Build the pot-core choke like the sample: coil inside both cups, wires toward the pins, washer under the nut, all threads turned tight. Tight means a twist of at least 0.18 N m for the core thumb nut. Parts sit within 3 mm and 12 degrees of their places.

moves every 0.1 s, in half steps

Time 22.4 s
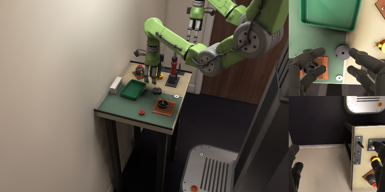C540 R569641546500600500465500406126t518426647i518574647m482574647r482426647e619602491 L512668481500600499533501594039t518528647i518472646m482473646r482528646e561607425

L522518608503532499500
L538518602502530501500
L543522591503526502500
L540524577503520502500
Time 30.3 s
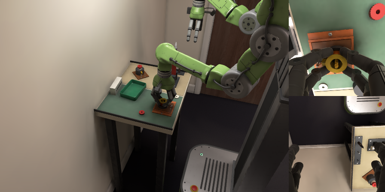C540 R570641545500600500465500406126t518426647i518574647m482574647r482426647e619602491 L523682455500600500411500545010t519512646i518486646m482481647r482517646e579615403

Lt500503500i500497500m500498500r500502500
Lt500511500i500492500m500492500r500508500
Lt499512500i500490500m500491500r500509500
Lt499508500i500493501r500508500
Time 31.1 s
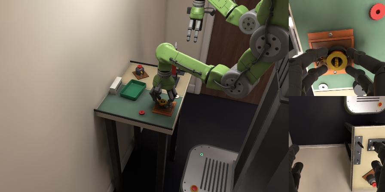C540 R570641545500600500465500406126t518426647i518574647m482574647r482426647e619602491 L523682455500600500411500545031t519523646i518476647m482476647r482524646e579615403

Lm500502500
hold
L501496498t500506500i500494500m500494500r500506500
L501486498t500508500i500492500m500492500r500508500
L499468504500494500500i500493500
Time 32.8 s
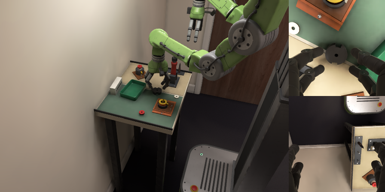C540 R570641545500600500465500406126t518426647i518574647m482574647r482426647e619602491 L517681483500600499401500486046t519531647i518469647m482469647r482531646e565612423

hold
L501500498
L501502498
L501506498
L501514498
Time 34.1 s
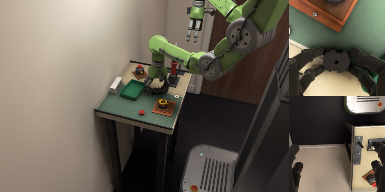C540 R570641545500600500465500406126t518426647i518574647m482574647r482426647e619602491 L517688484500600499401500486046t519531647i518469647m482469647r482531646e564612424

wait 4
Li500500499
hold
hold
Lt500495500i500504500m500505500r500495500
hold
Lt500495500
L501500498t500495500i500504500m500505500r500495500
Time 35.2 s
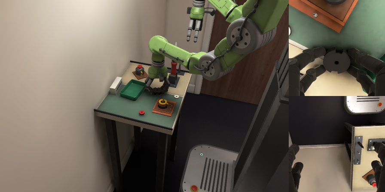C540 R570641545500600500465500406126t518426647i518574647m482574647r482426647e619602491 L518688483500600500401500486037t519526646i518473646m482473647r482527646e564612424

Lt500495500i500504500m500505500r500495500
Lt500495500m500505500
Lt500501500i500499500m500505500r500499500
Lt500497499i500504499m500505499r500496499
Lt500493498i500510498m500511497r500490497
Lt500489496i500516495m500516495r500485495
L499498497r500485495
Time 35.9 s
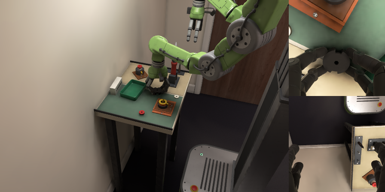C540 R570641545500600500465500406126t518426647i518574647m482574647r482426647e619602491 L518688483500600500401500486030t519522646i518476646m482475646r482523646e564612424

L501490498i500514496
L502478494500494500500
L504464486500482500500
L506458473502462501500
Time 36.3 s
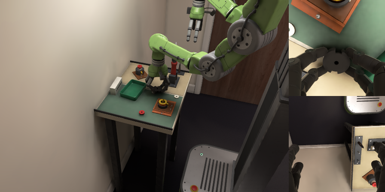C540 R570641546500600500465500406126t518426647i518574647m482574647r482426647e619602491 L518685482500600499402500481029t519521646i518476646m482476646r482522646e565613422

L510456456502442501500
L513458441500424500500
L515460431498408499500
L514464428498402499500
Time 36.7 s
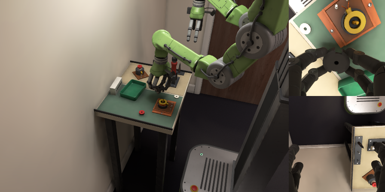C540 R570641545500600500465500406126t518426647i518574647m482574647r482426647e619602491 L520676472500600500423500436029t519521646i518476646m482476646r482522646e571614413

L514468428500404500500
L514478432500416500500
L514492440498434499500
L512506457498456499500
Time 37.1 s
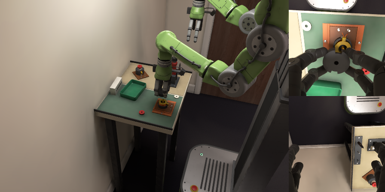C540 R570641545500600500465500406126t518426647i518574647m482574647r482426647e619602491 L522671459500600500468500405029t519521646i518476646m482476646r482522646e578616405

L506514477498478499500
L502514494
L500508500500500500500
hold
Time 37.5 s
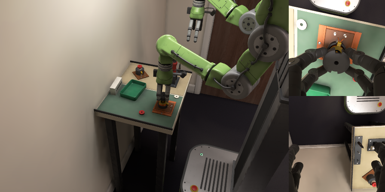C540 R570641545500600500465500406126t518426647i518574647m482574647r482426647e619602491 L523674455500600500482500402029t519521646i518476646m482476646r482522646e579616403

hold
hold
L502500497
L502504497
L501510498
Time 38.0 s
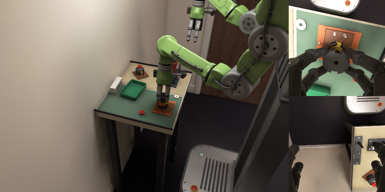C540 R570641545500600500465500406126t518426647i518574647m482574647r482426647e619602491 L523675455500600500482500402029t519521646i518476646m482476646r482522646e580616403

L501516498
L501522498
L501524498
L501524498
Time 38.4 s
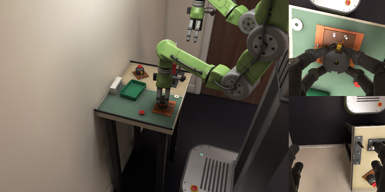C540 R570641545500600500465500406126t518426647i518574647m482574647r482426647e619602491 L523680455500600500482500402029t519521646i518476646m482476646r482522646e580616403

L501520498
L501514498
L501508498
hold
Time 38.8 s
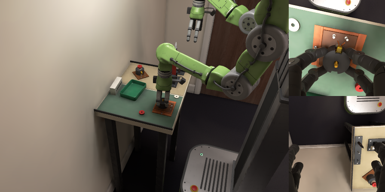C540 R570641545500600500465500406126t518426647i518574647m482574647r482426647e619602491 L523682455500600500482500402029t519521646i518476646m482476646r482522646e580617403

hold
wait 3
L502498501
hold
hold
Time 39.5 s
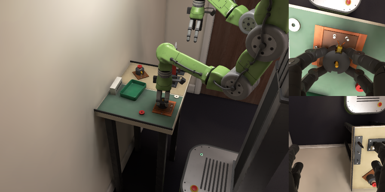C540 R570641545500600500465500406126t518426647i518574647m482574647r482426647e619602491 L523682455500600500482500402029t519521646i518476646m482476646r482522646e579617403

L501498498
hold
Lt499492498r501487496
Lt499500502i500506500m500506500r500495500
Lt500519506i500486505m500489504r500515505
Lt500536504i500465504m500466504r500536504
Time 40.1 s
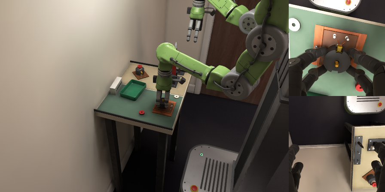C540 R570641545500600500465500406126t518426647i518574647m482574647r482426647e619602491 L523682455500600500482500402045t518532651i518471649m482472649r482529649e579617403

Lt500545499i500457500m500459501r500542500
Lt500532496i500462496m500460496r500533497
Lt500517495r500522495
Lt500508497r500512497
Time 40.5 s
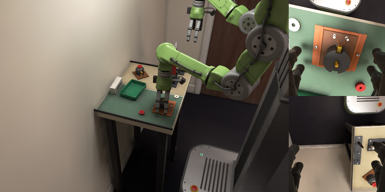C540 R570641545500600500465500406126t518426647i518574647m482574647r482426647e619602491 L523682455500600500482500402125t518570648i518429648m482430648r482567648e580617403

Lt500504499
Lt500502500
Lt500502500
Lt500494500i500502500m500503500r500497500
L501494498t500488500i500508500m500509500r500491500
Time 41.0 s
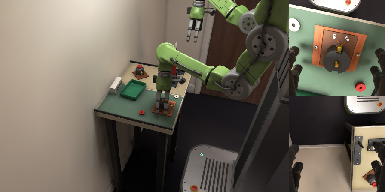C540 R570641545500600500465500406126t518426647i518574647m482574647r482426647e619602491 L523682455500600500482500402126t518574647i518427647m482427647r482573647e580617403

L501490498t500488500i500511500m500512500r500488500
L503480499500502500500t500490500i500511500m500511500r500489500
L503472502500506500500t500493500i500510500m500511500r500489500
L511468512500520500500t500495500i500510500m500511500r500489500
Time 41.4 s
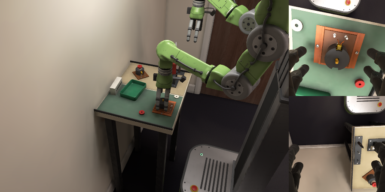C540 R570641545500600500465500406126t518426647i518574647m482574647r482426647e619602491 L523679455500600500481500402105t518560647i518439647m482439647r482560647e580616403

L521472526500536500500t500496500i500511500m500511500r500489500
L531480537500552500500t500495500i500510500m500511500r500489500
L536488543500562500500t500493499i500511498m500511495r500489495
L539496545500570500500t500492500i500511494m500512492r500489491
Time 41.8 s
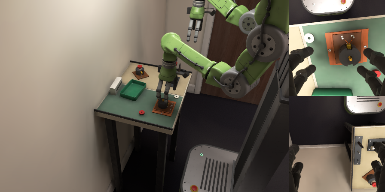C540 R570641545500600500465500406126t518426647i518574647m482574647r482426647e619602491 L529674462500600500449500414084t518553647i518453647m482455646r482545646e579616404

L538498544500572500500t500491500i500512489m500512486r500488485
L536504543501572498500t500491497i500512486m500512488r500489488
L536508540501570498500t500491493i500511489m500511492r500489492
L533516537501566498500t500492490i500510494m500503497r500496498
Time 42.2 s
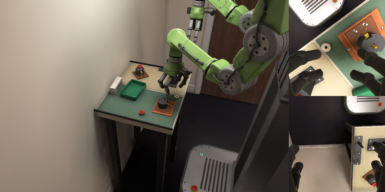C540 R570641545500600500465500406126t518426647i518574647m482574647r482426647e619602491 L536675472500600499413500450056t518541644i518469633m482470632r482530631e578615407

L528522533500558500500t500489487i500503498m500502499r500497499
L522530524500550500500t500490490i500504499m500503499r500497500
L516534516503540499500t500491494
L509532508503528499500t500496500i500501500m500501500r500499500
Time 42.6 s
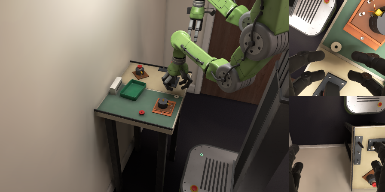C540 R570641545500600500465500406126t518426647i518574647m482574647r482426647e619602491 L540680477500600499402500482040t518530631i518474631m482473631r482527631e577615410

L505526503501516498500t500501503i500509497m500508497r500492497
L503518499500508500500t500506501i500501500m500501500r500499500
L501510498t500499498
L499504497t500496497r500503501
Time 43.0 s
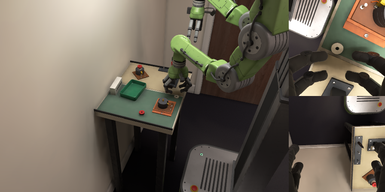C540 R570641545500600500465500406126t518426647i518574647m482574647r482426647e619602491 L541685478500600499400500493037t518531632i518477630m482477630r482523630e577616410

Li500498501
L501500498
Lt500499500
hold
L501504498
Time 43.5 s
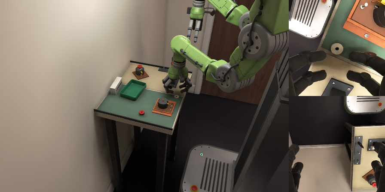C540 R570641545500600500465500406126t518426647i518574647m482574647r482426647e619602491 L541686478500600500400500493034t518525630i518476631m482475630r482525630e577616410

L501510498
L501518498
L501526498
L501526498
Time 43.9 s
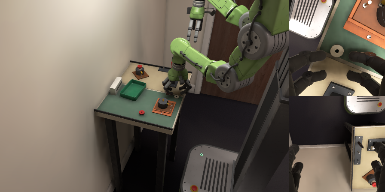C540 R570641545500600500465500406126t518426647i518574647m482574647r482426647e619602491 L541688478500600499400500492033t518525630i518476631m482475630r482525630e576616411

L500522500
L500514500
L501508498
hold
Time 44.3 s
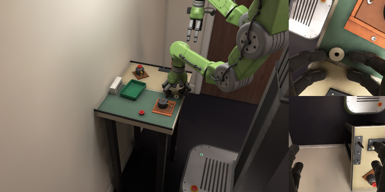C540 R570641545500600500465500406126t518426647i518574647m482574647r482426647e619602491 L541693478500600499400500492033t518525630i518476631m482475630r482525630e576616411

hold
Lt500497500i500503500m500502500r500498500
Lt500495500i500505500m500505500r500495500
hold
Lt500497500i500505500m500504500r500496500
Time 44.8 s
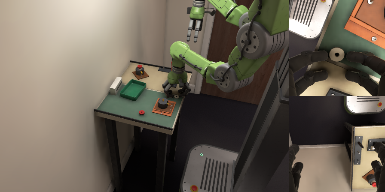C540 R570641545500600500465500406126t518426647i518574647m482574647r482426647e619602491 L541693478500600500400500492026t518521630i518479630m482479630r482521630e576616411

Lt500498500i500505500m500504500r500496500
Lt500498500m500504500r500496500
Lt500497501i500505501m500504501r500496501
Lt500497501i500504501m500504501r500496501
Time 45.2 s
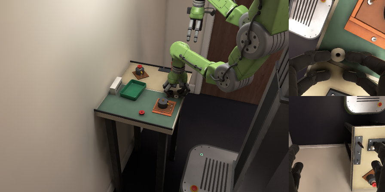C540 R570641545500600500465500406126t518426647i518574647m482574647r482426647e619602491 L541693478500600500400500492019t518519630i518484630m482483630r482517630e576616411

Lt500501500i500499500m500504500r500496500
Li500499500m500505500r500495500
Lm500505500r500495500
L501502498m500505500r500495500
